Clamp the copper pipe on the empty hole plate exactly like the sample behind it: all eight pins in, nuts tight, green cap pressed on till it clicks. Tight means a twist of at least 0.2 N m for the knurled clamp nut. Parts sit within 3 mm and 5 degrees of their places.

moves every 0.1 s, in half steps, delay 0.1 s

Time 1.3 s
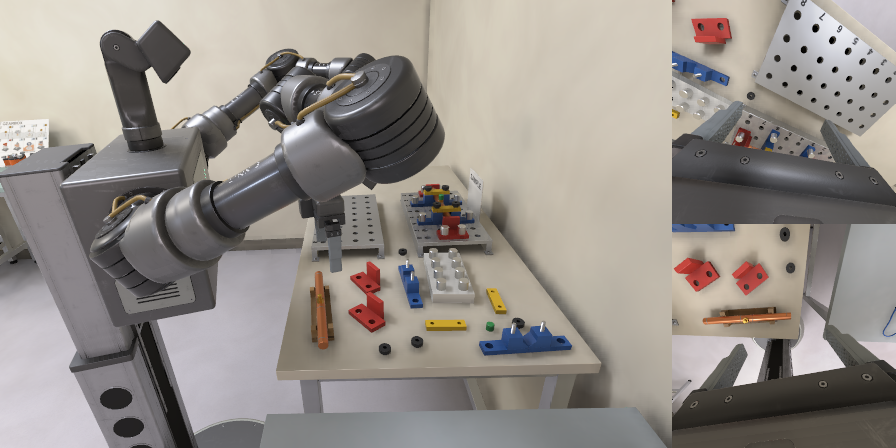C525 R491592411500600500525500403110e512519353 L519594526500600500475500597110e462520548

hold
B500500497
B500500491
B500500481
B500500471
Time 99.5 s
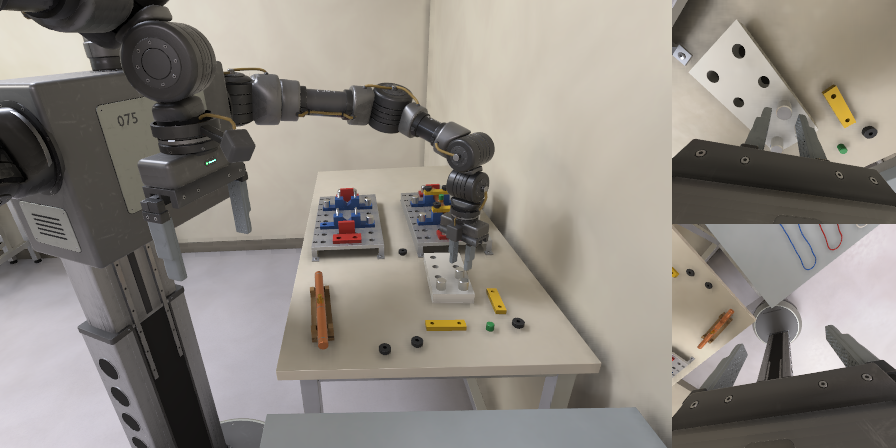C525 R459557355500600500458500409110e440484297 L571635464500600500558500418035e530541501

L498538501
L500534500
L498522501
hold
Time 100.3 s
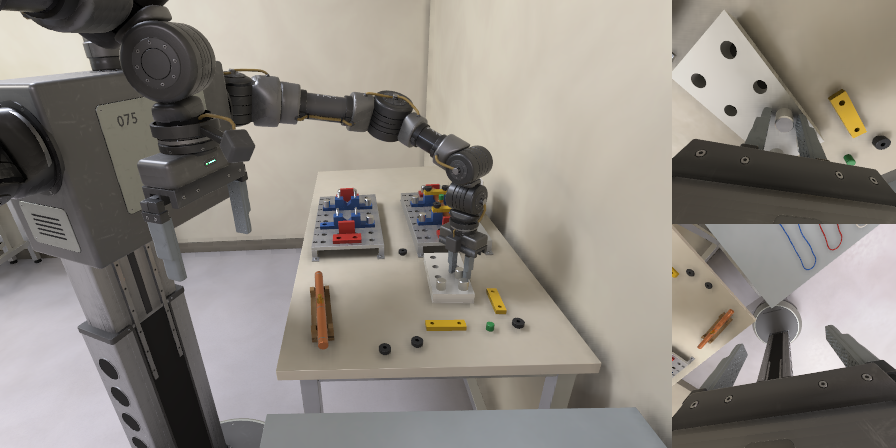C525 R459557354500600500458500409110e440484297 L571643464500600500558500418028e530545498

hold
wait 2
L500482500
L500464500
L495448503
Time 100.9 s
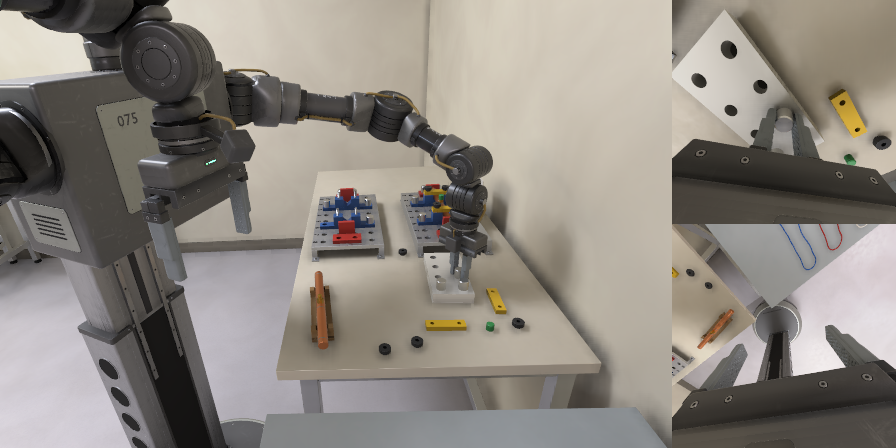C525 R460557355500600500458500409110e440484297 L571643464500600500558500418023e530545499

L486444512
L462450533
L435460555500500500500
L413466575e458474614
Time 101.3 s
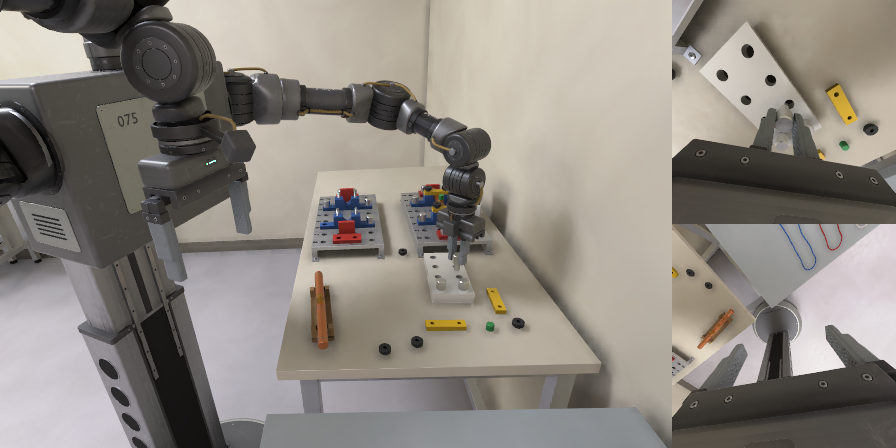C525 R460557354500600500458500409110e440484297 L568632466500600500558500418023e529539506

L402466584e449476615
L397468587e440478612
L394470587e430480608
L394472587
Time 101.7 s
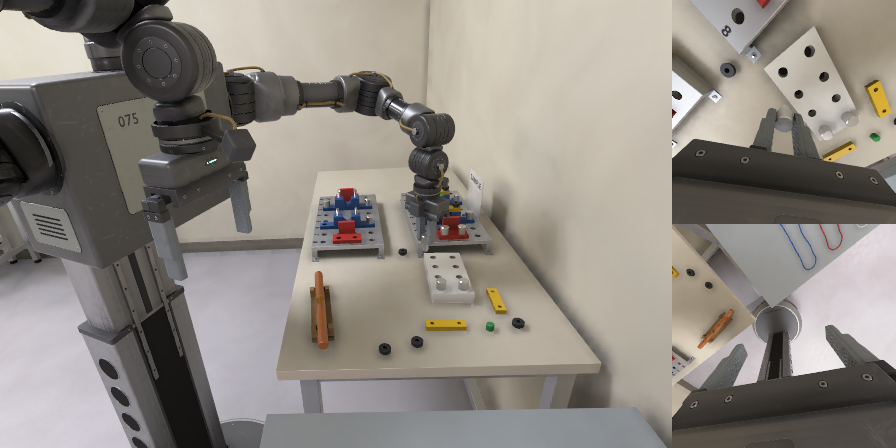C525 R460556355500600500458500409110e440484297 L552626480501600500558499418023e519534530

L394472587
L395474588
L394474589
L395478588
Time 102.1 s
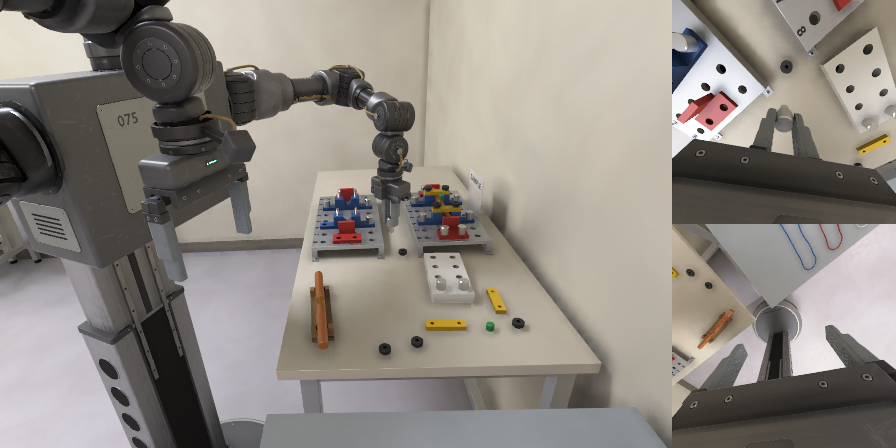C525 R460557354500600500458500409110e440484297 L531620498501600500558499418023e501531551

L394480587
L393486588
L393494588
L394506587e362456541
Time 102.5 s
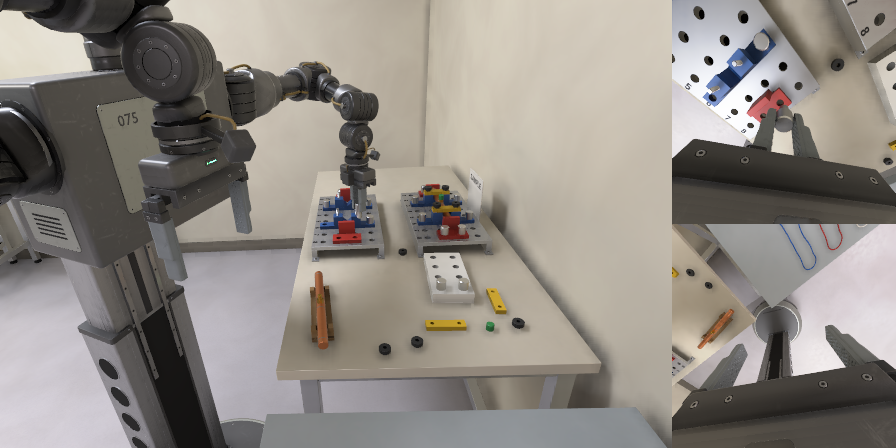C525 R460557355500600500458500409110e440484297 L507615519501600500558499418023e476528567

L398520584e373446526
L414540573e397462515
L435556555
L461560535
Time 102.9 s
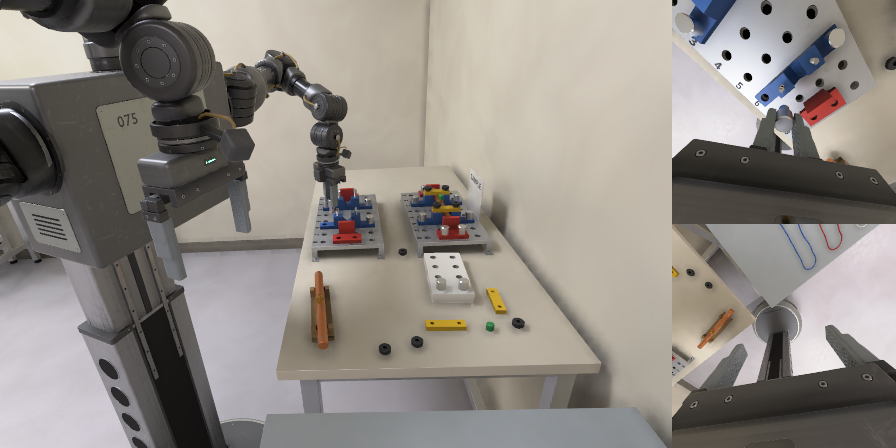C525 R459556355500600500458500409110e440484297 L488618534500600500558500418023e450519573

L483548518
L496528505
hold
hold
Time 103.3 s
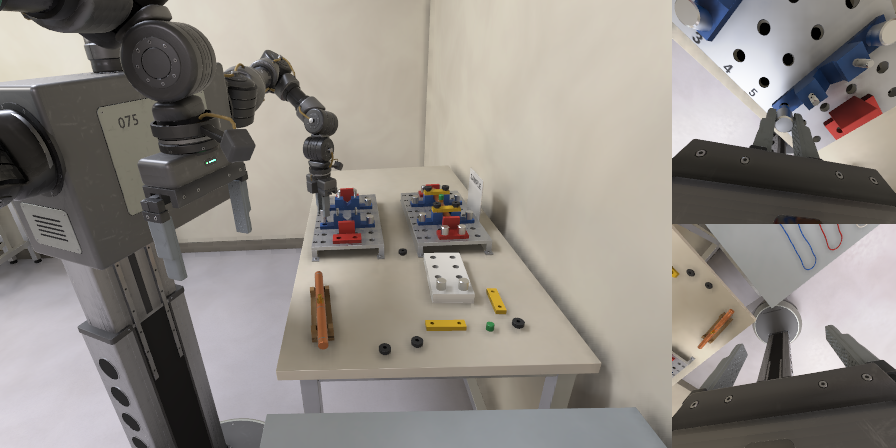C525 R460556355500600500458500409110e439484297 L481630540500600500558500418023e447521573

hold
hold
L500500500
L500504500
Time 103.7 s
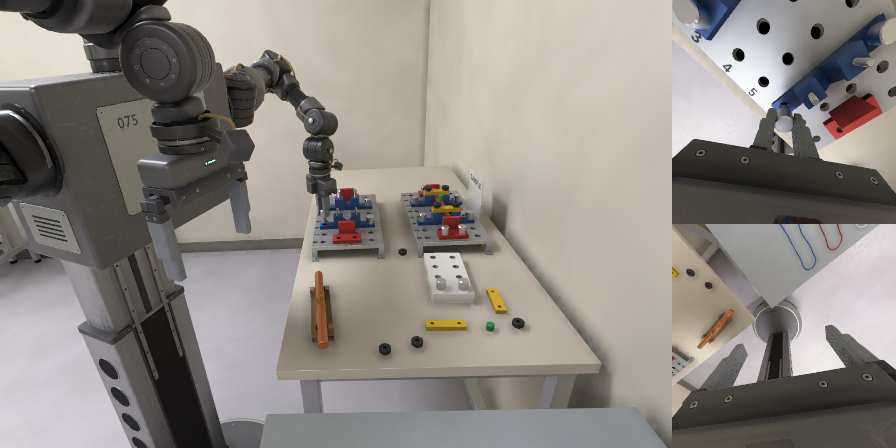C525 R459557354500600500458500409110e440484297 L481630540500600500558500418023e447521573

L500510500
L500512500
L502510499
L500510500
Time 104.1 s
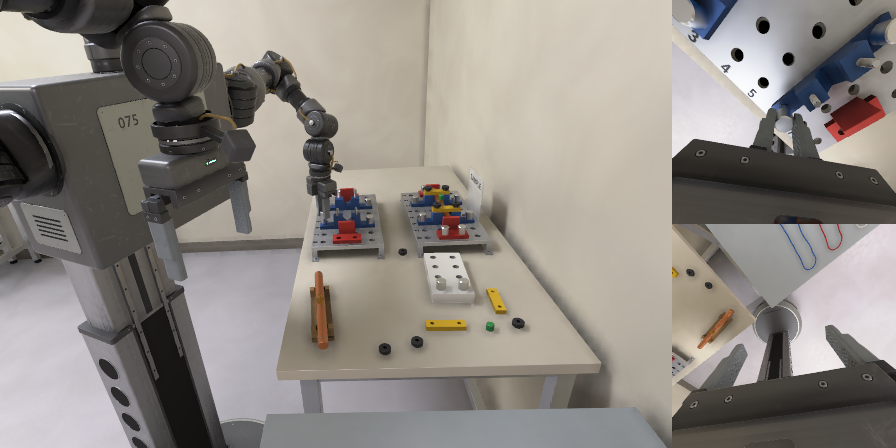C525 R460557355500600500458500409110e440484297 L481632540500600500558500418023e448521573

L500512500
L500512500
L500510500
L500510500
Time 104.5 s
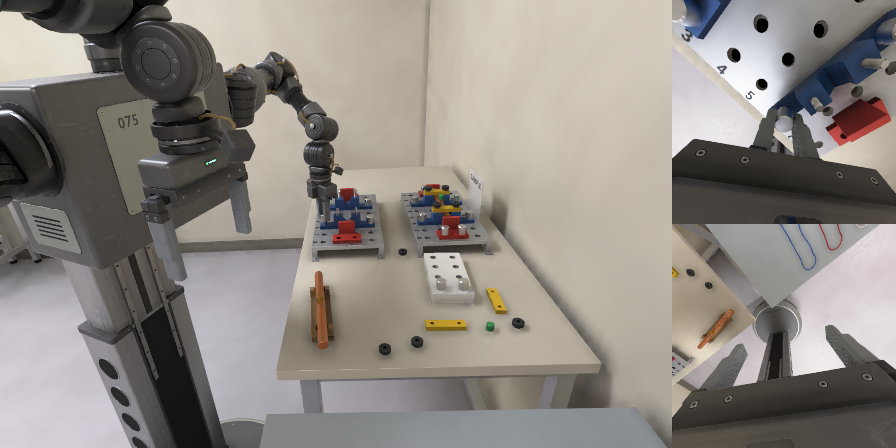C525 R460557355500600500458500409110e440484297 L481634540500600500558500418023e450522573

L500510500
L500512500
L500510500
hold
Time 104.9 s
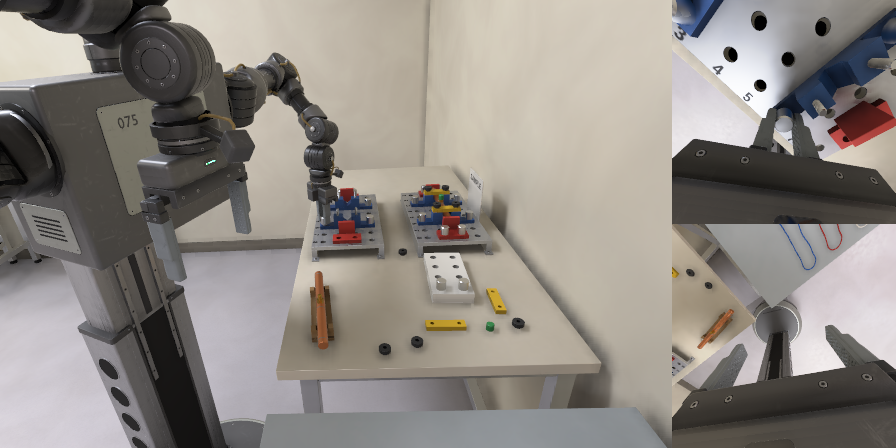C525 R459557354500600500458500409110e440484297 L481636540500600500558500418023e452523573

hold
hold
L500500500502500499514
L500500500500500500509
L500500500500500500500
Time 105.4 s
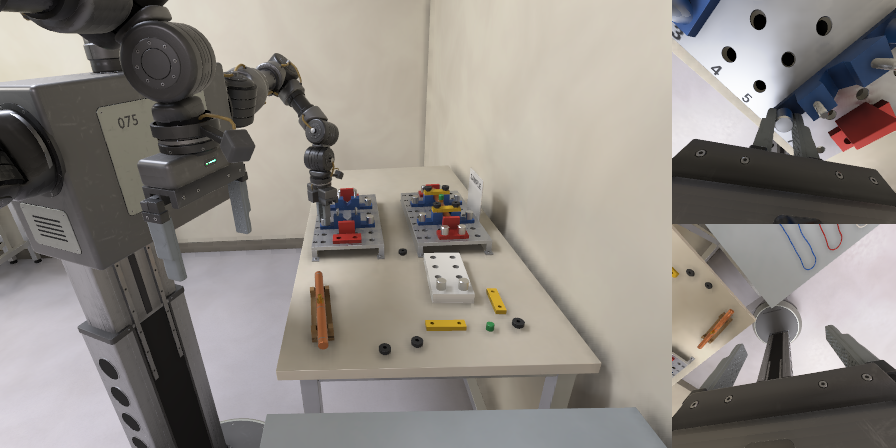C525 R459557355500600500458500409110e440484297 L481637540500600500558500418023e452523573

hold
L498492501
L500474500
L501454497e471490503
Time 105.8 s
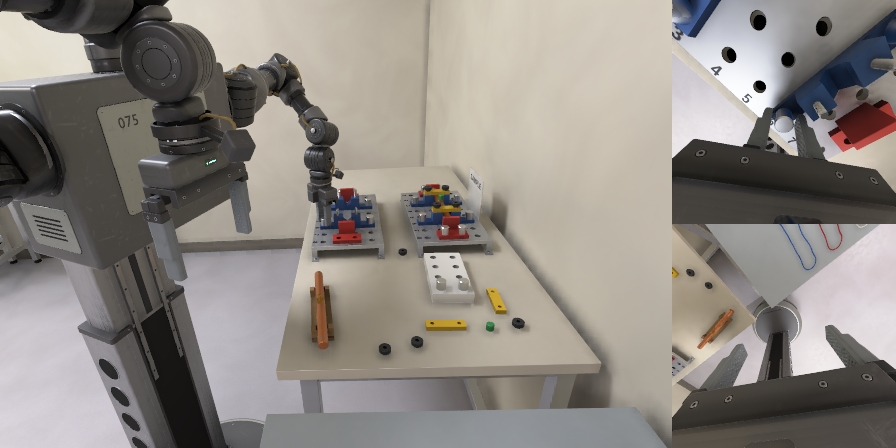C525 R460557355500600500458500409110e440484297 L481637540500600500558500418032e452523573

L504438492
L520432475
L544438447500498500503
L570456420500496500500
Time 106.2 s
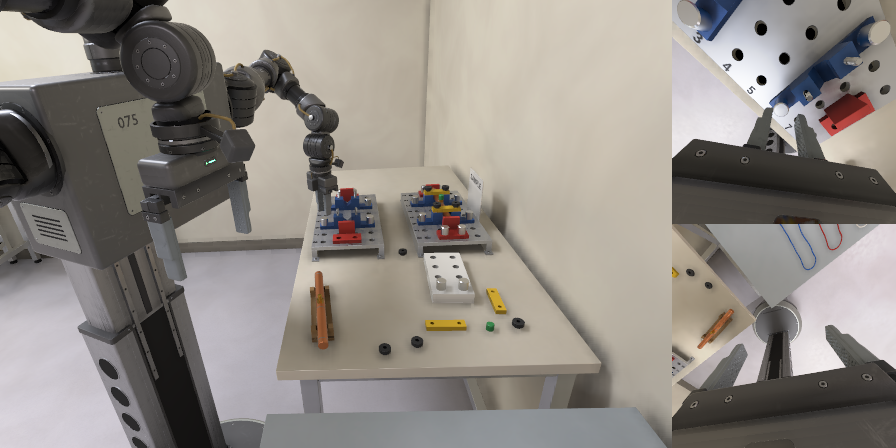C525 R459556355500600500458500409110e440484297 L483625538501600500558500418032e447520573

L588478401501496502500
L595498394501494502500
L595508389500494500503
L590514393500494500500
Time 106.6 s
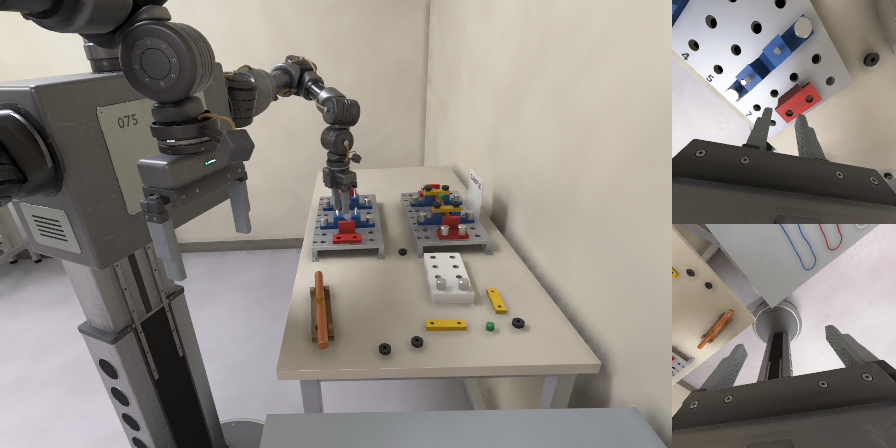C525 R460557355500600500458500409110e440484297 L499619520501600500560500420035e472526568

L590518393500492500500e635540418
L590522393500492500500
L591524394500492500500
L590530393500492500500e602512397
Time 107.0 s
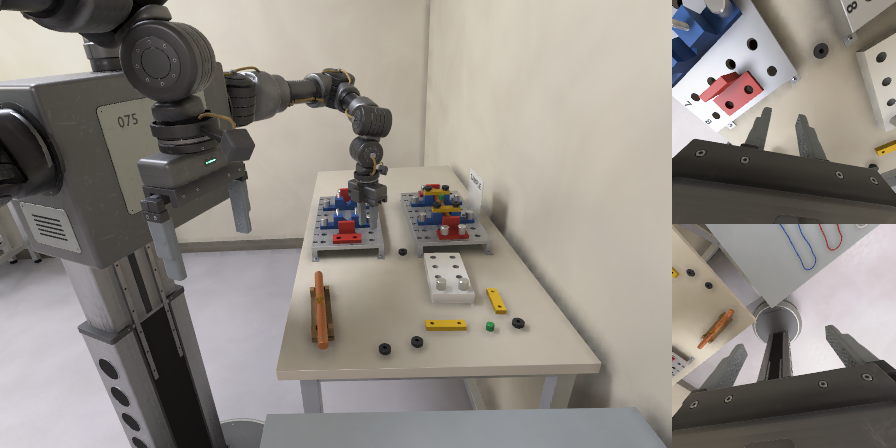C525 R459556355500600500458500409110e440484297 L517623499500600500564500424035e500534552

L592528393499492498500e591504392
L594524395501494497500e581504387
L589526398500496500500e566516389
L587526399499496498500e556518386
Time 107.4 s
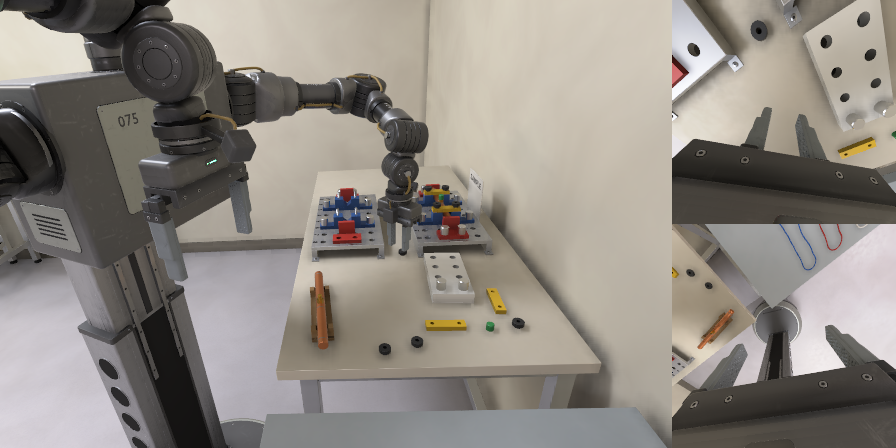C525 R460557355500600500458500409110e440484297 L536629477500600500568500427035e519537529

L583526404499496498500e546520388
L570522418e533516404
L551516440499498498500e522512425
L532508465
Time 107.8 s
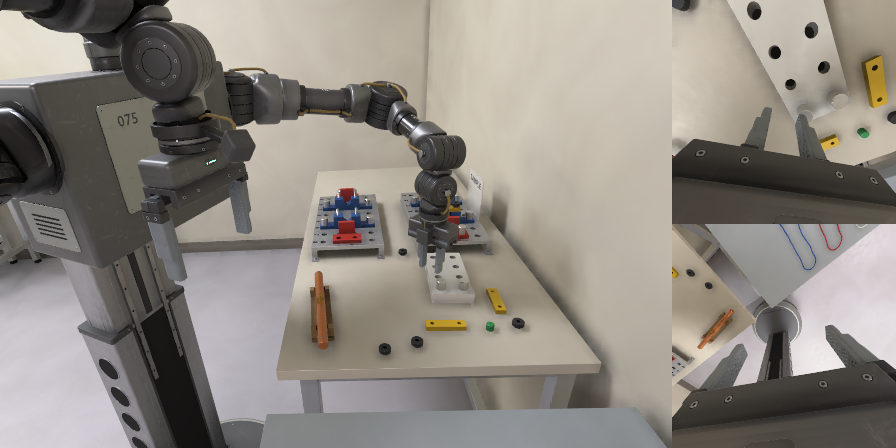C525 R460557354500600500458500409110e440484297 L553634457499600500570501429035e529541506

L513502487
hold
hold
hold
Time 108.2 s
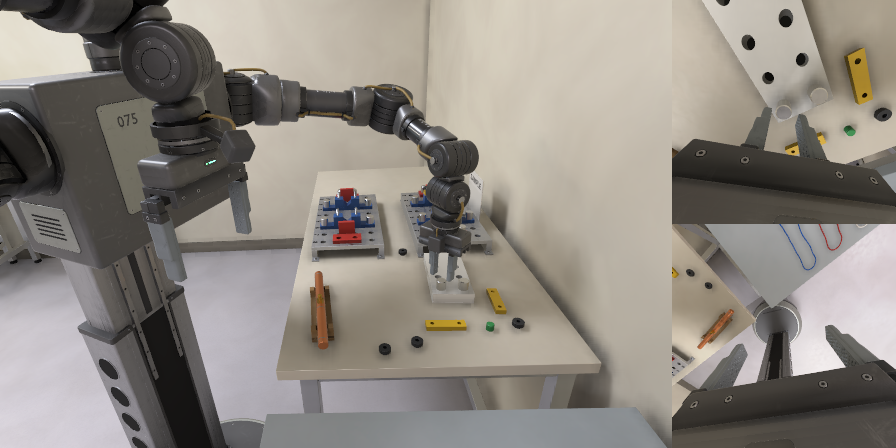C525 R459557354500600500458500409110e440484297 L557635452500600500571500429035e530541501

L500516500
L500530500
L500538500
L500536500
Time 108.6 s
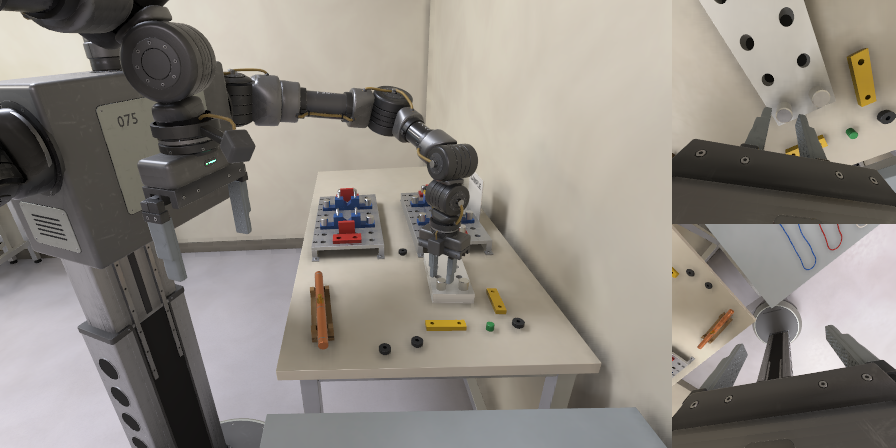C525 R459557354500600500458500409110e440484297 L557638452500600500571500429035e530543500

L498522501
L498508501
L500500500
L500500500500500500465
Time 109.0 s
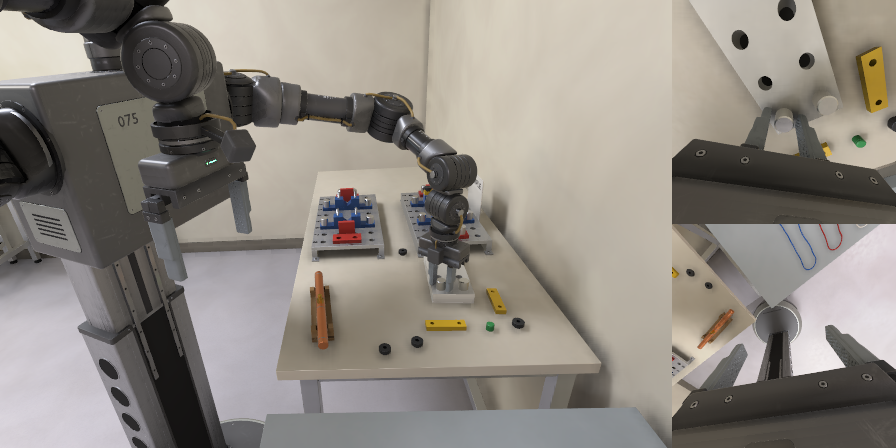C525 R460557355500600500458500409110e440484297 L557643452500600500571500429035e530546499

hold
hold
hold
hold
hold
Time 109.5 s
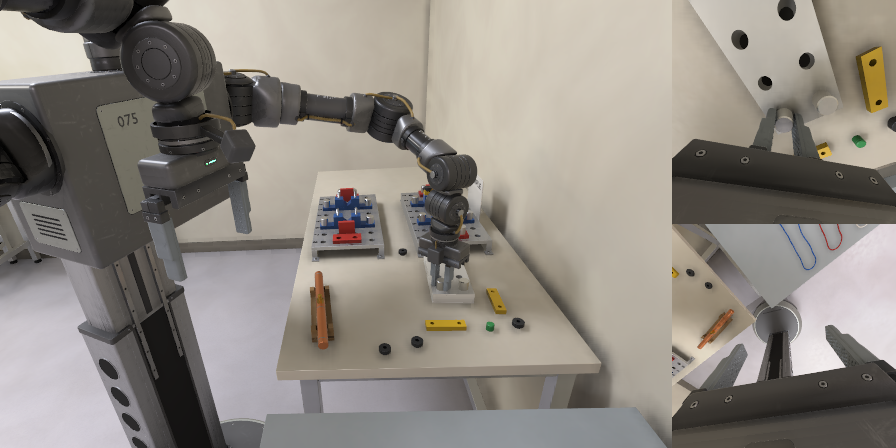C525 R460557354500600500458500409110e440484297 L557643452500600500571500429023e530546499

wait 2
L500482500
L500464500
L498450501
L489448509500498500500
L473456532500494500500
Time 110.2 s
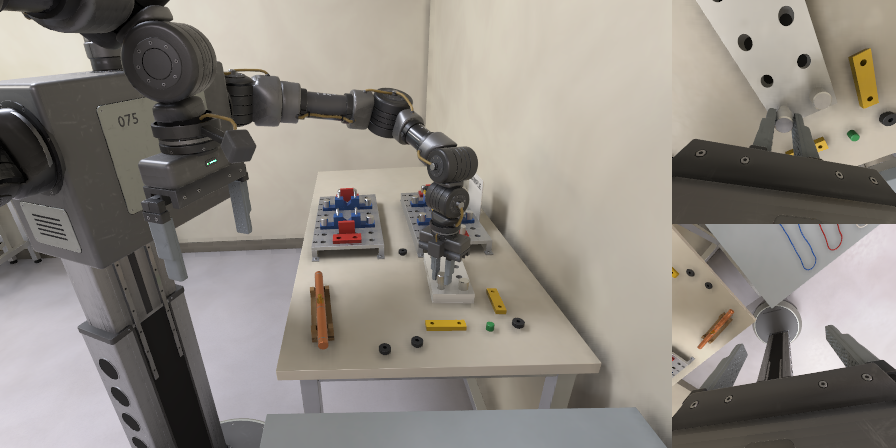C525 R460557355500600500458500409110e440484297 L557637453500600500571500429023e530543501

L452468558501490502500
L433478583501486502500e471470591
L421480598500480500500e460468603
L414484605498474501500e447476609
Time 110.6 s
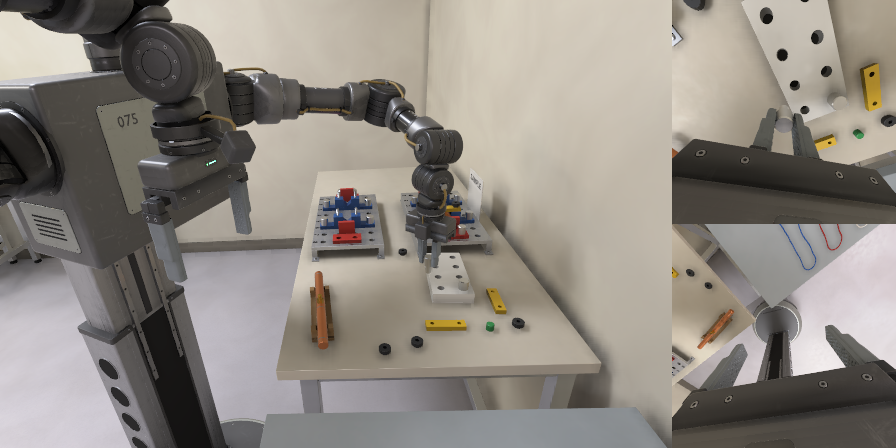C525 R460557354500600500458500409110e440484297 L548630463501600500575500434023e526538514

L411486605499470503500
L413488603501466502500
L413490603501466502500
L412492606500468500500
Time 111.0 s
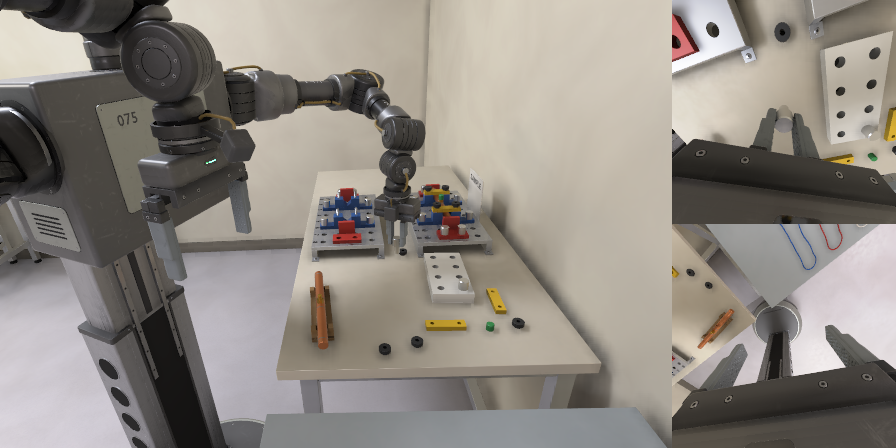C525 R459557355500600500458500409110e440484297 L533627482500600500585500448023e514534537

L414494605500472500500
L418500597501478502500
L426508585499484503500
L449518560500490500500
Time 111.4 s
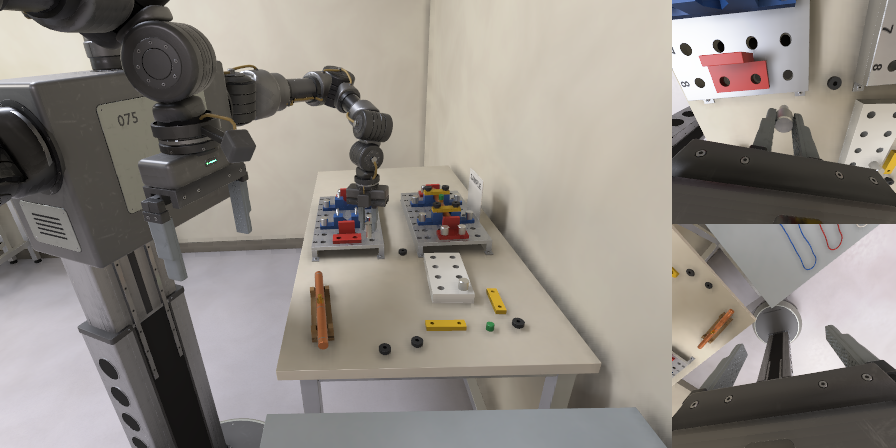C525 R459557355500600500458500409110e440484297 L514626506501600500595500469023e494532556

L469522537500494500500
L489514517
hold
hold
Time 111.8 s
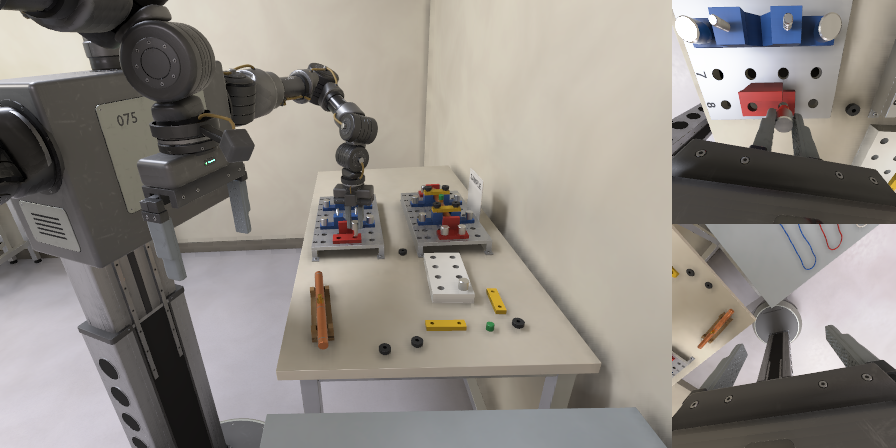C525 R459557355500600500458500409110e440484297 L506630515500600500597500474023e484531563

hold
hold
L497502499
L497506499
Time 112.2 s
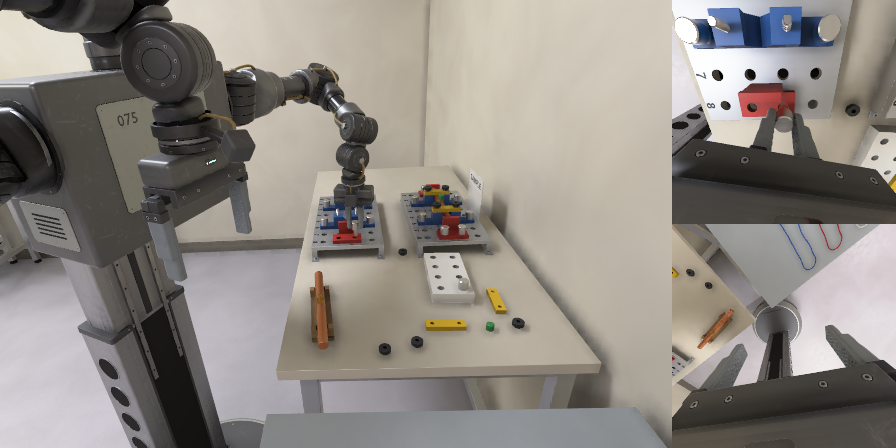C525 R459557355500600500458500409110e440484297 L506630515500600500597500474023e484531563

L499510498
L500512500
L500512500
L498510501
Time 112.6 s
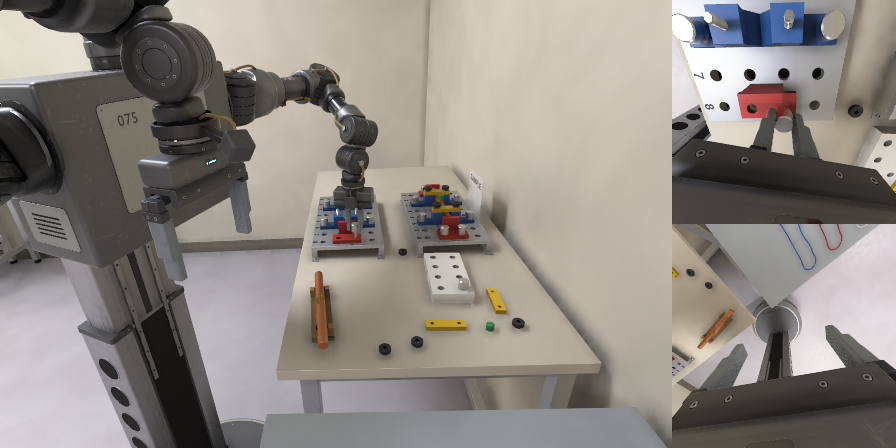C525 R460557355500600500458500409110e440484297 L506631515500600500597500474023e484531562

L500510500
L500512500
L500512500
L500510500
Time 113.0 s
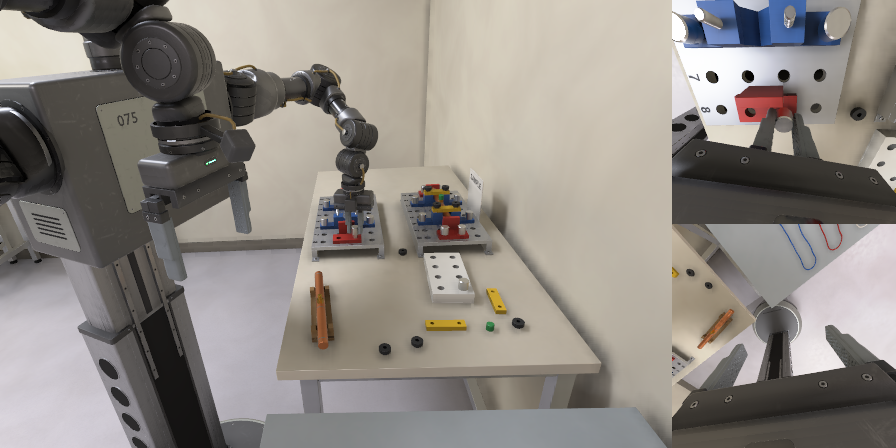C525 R460557355500600500458500409110e440484297 L506634515500600500597500474023e485532562

L498510501
L498512501
hold
hold
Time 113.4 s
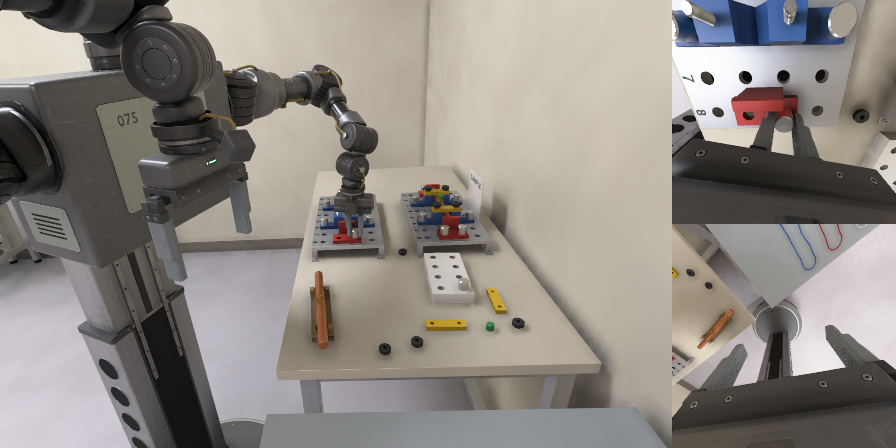C525 R460557354500600500458500409110e440484297 L506636515500600500597500474023e486532561

hold
L500500500500500500515
L500500500500500500509
hold
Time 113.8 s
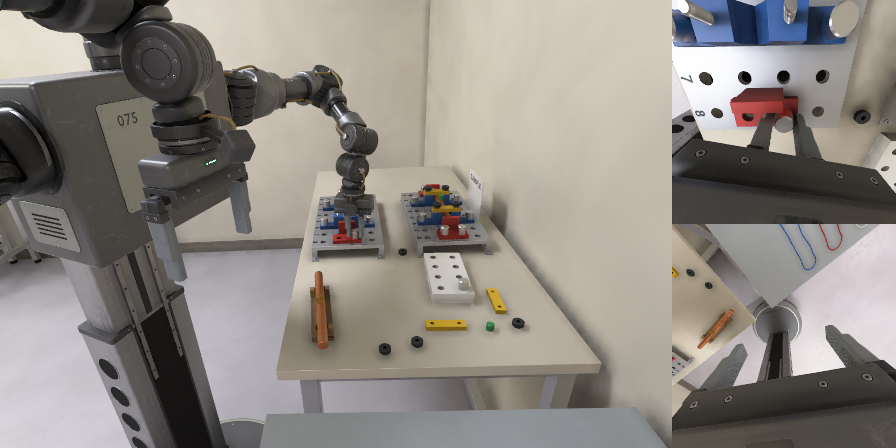C525 R460557354500600500458500409110e440484297 L506637515500600500597500474034e486533561

hold
L499492498
L499474498
L502458496
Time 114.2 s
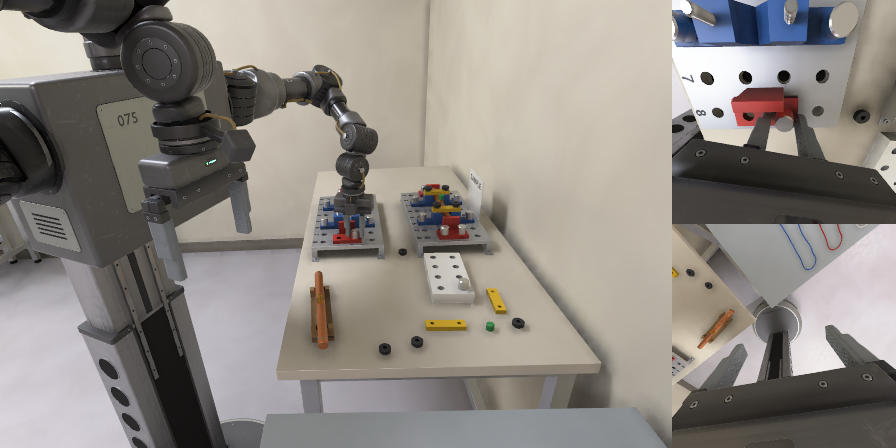C525 R460557355500600500458500409110e440484297 L506636515500600500597500474032e486533561

L511452491
L529458471501500502503
L556474444
L582492422
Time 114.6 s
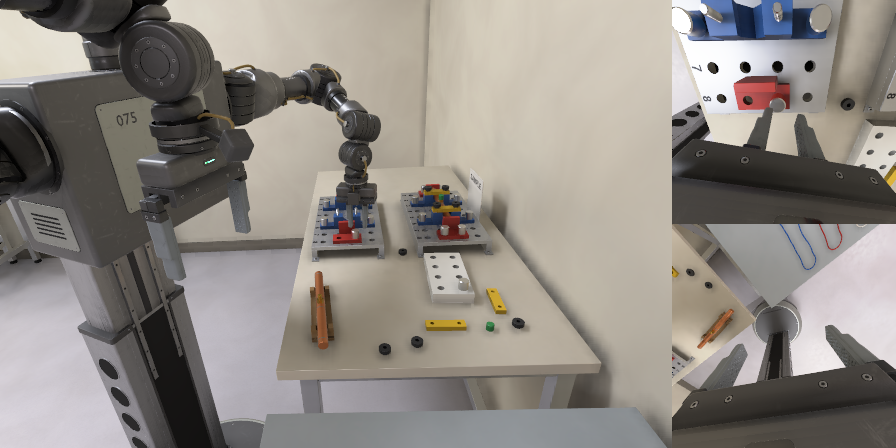C525 R459556355500600500458500409110e440484297 L510627511500600500597500474034e486531561

L597504407e606514418
L601508399
L600510401
L599514399
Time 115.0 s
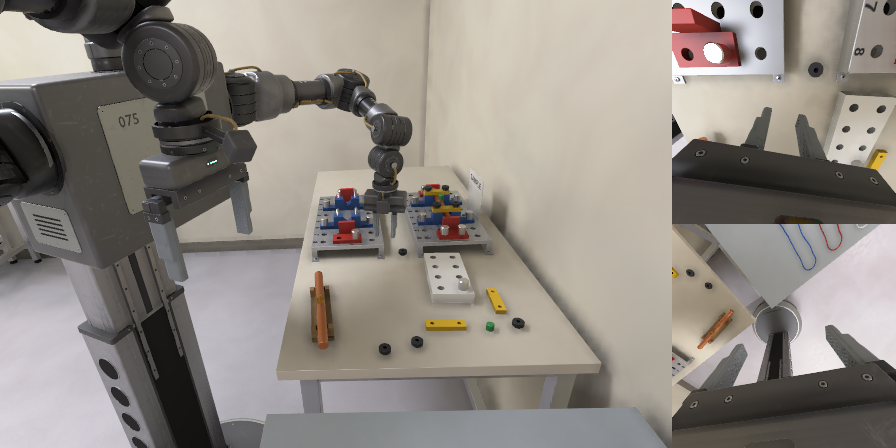C525 R460557354500600500458500409110e440484297 L529628492499600500597501474035e506534546

L598518402
L601518402
L601518402e557512383
L597518404e551508375
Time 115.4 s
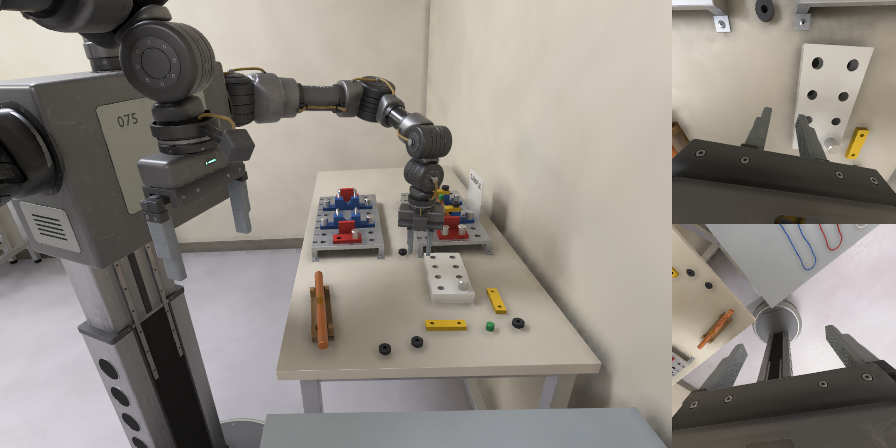C525 R460557355500600500458500409110e440484297 L549631472499600500597501474035e522538523

L594516409
L579514424
L557510445
L535506470501498497500
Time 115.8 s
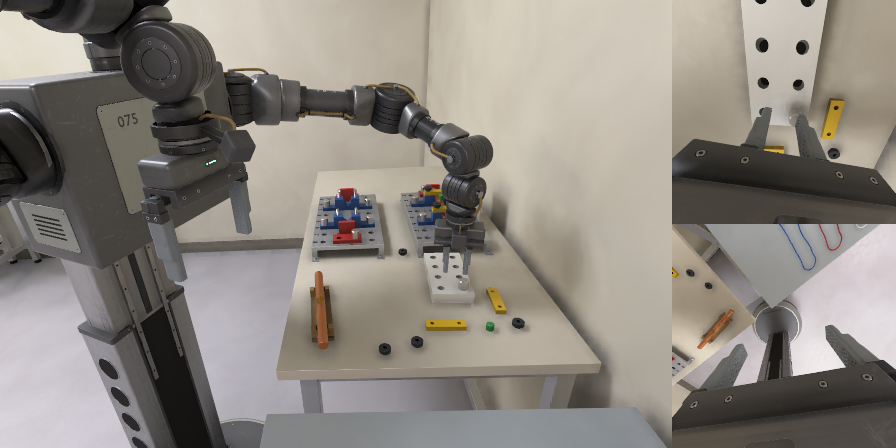C525 R460557354500600500458500409110e440484297 L567634454499600500597501474035e531540497

L517504489
hold
hold
hold
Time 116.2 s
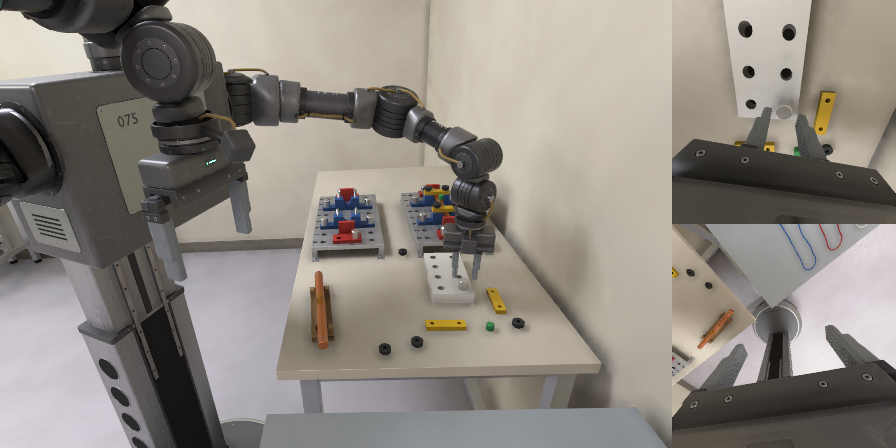C525 R460557355500600500458500409110e440484297 L570635451500600501597500475035e532541490

L500514500
L500530500
L500538500
L500536500
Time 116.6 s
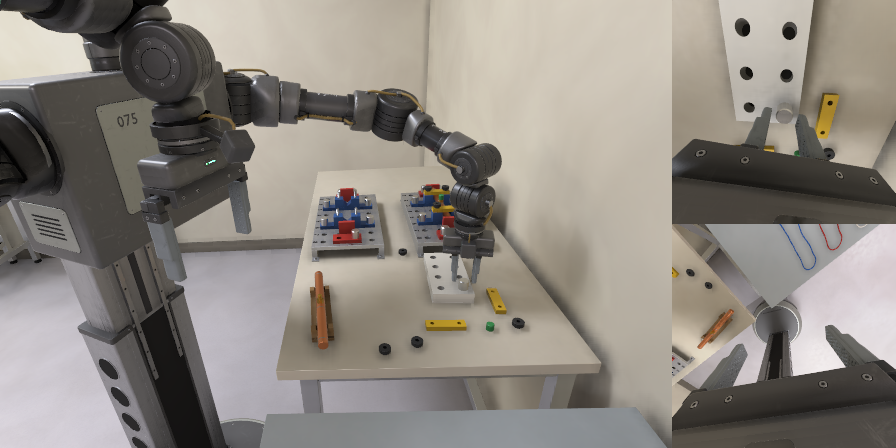C525 R459557354500600500458500409110e440484297 L570639451500600501597500475035e532543490

L500524500
L500508500
hold
L498498501499500498465
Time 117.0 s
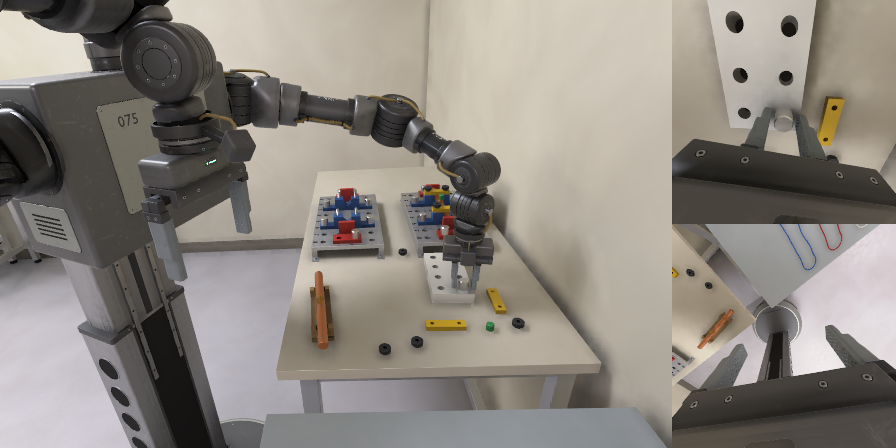C525 R460557354500600500458500409110e440484297 L570643451500600501597500475035e531546488

hold
L500500500500500500500
hold
hold
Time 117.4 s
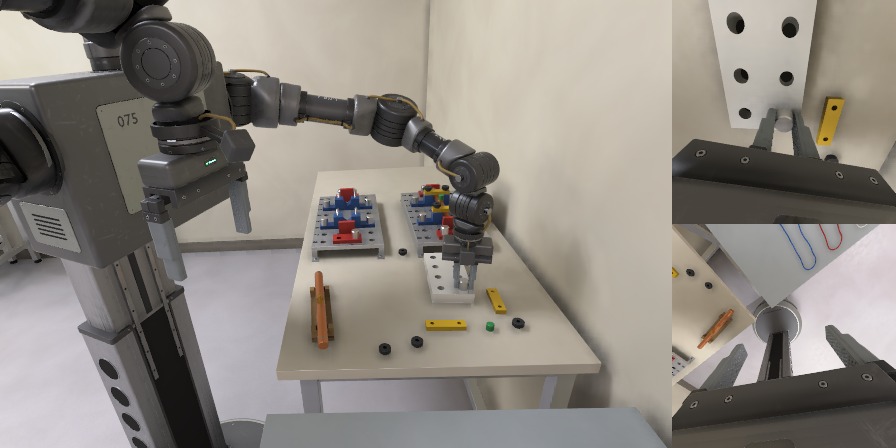C525 R459557355500600500458500409110e440484297 L570643451500600500597500475023e531546489

hold
L500482500
L500462500
L498440501
L492430506e503454527
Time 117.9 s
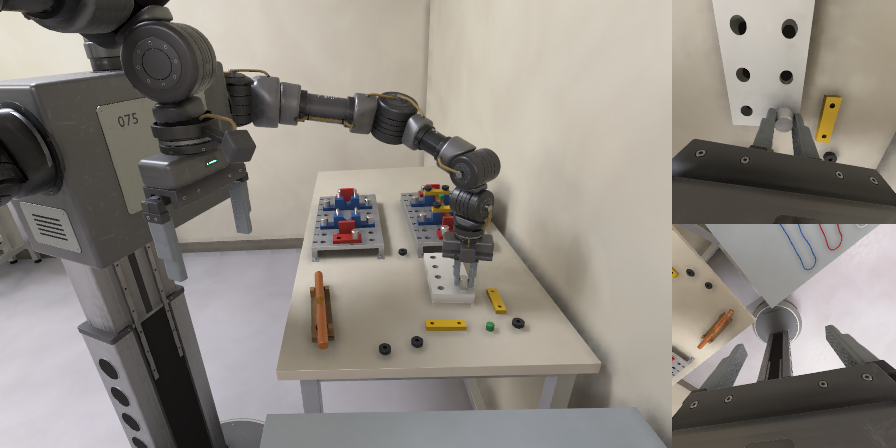C525 R460557354500600500458500409110e440484297 L570641451500600500597500475023e532544490

L466430520e500444550
L433438537e492434575
L405456556e480446597
L386472571e467472610
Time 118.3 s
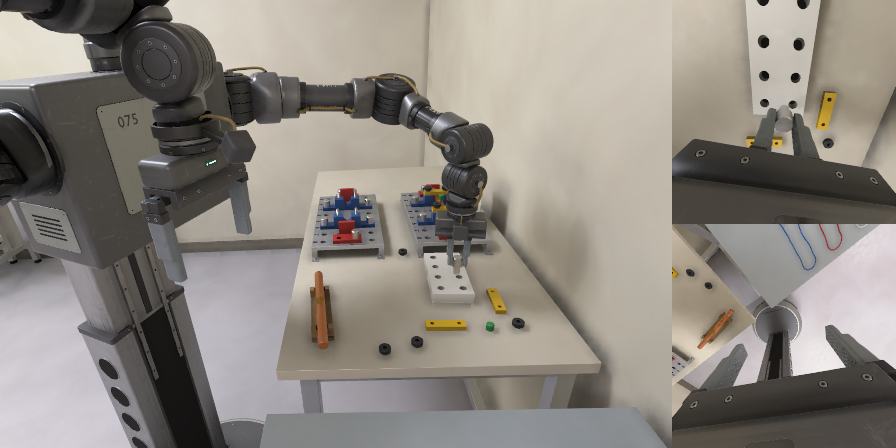C525 R460557354500600500458500409110e440484297 L566628454501600500597499475023e531533500

L378488581e456494615
L380496584e452500606
L382504586e444504604
L384506589e436508602
